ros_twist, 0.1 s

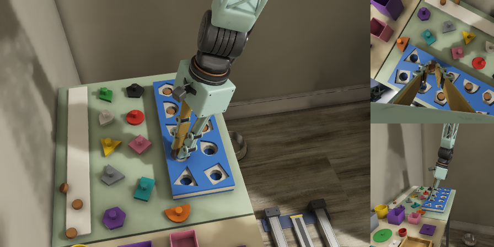R 546 -412 847, 27 10 -96, 34 -94 -1, 23. Camera 639 133 1644, -11 -61 -79, -98 19 0

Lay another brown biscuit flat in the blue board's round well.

twist: {linear: {x: -0.003, y: -0.001, z: -0.006}, angular: {x: 0.00, y: 0.00, z: 0.00}}
gripper: {position: 0.034}
